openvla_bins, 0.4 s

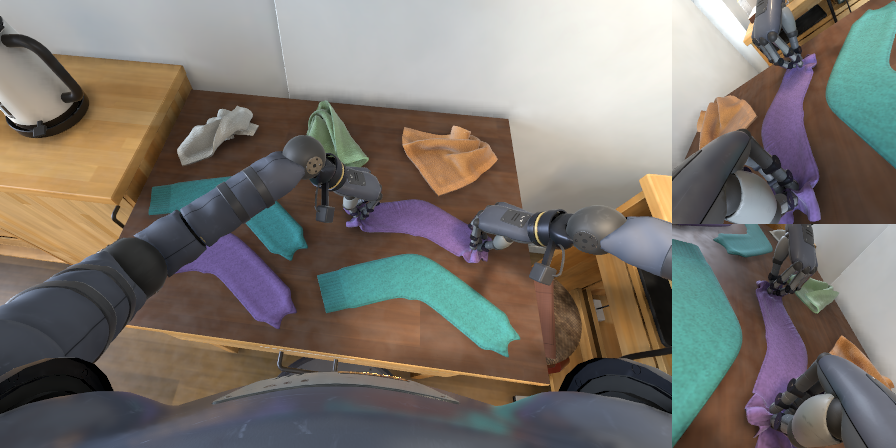R 297 43 686, -2 46 89, -73 -62 30, 0, tips 14 40 125, 21 50 126, 3 49 125, -12 47 122, -27 49 110. L 56 -24 725, 2 47 88, -99 16 -6, 0, tips 14 -38 124, 21 -49 125, 6 -50 125, -12 -47 122, -27 -49 110. Base. Head 0 62. Camera 1456, 0 -47 -88

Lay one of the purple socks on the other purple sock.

127 96 98 128 128 128 0 128 128 128 128 128 128 128 128 128 128 128 128 128 128 128 131 97 97 128 128 128 0 128 128 128 128 128 128 128 128 128 128 128 128 128 128 128 128 128 128 128 128
